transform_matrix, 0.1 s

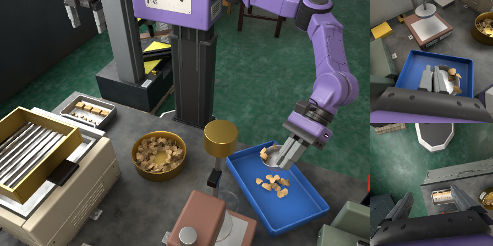R 429 -132 247, 0 0 -100, 0 100 0, 94. L 615 560 102, 65 -29 -71, -60 -77 -23, 8. Camera 1101 538 668, -64 -32 -70, -42 91 -3
right matrix: -1.000 0.000 0.001 0.429 0.000 1.000 0.001 -0.132 -0.001 0.001 -1.000 0.247; gripper: 0.094
left matrix: 0.475 -0.598 0.646 0.615 -0.573 -0.767 -0.289 0.560 0.668 -0.232 -0.707 0.102; gripper: 0.008

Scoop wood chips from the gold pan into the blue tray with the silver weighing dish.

right matrix: -1.000 0.000 0.001 0.429 0.000 1.000 0.001 -0.133 -0.001 0.001 -1.000 0.246
left matrix: 0.462 -0.630 0.625 0.614 -0.798 -0.602 -0.017 0.562 0.387 -0.491 -0.781 0.111; gripper: 0.006
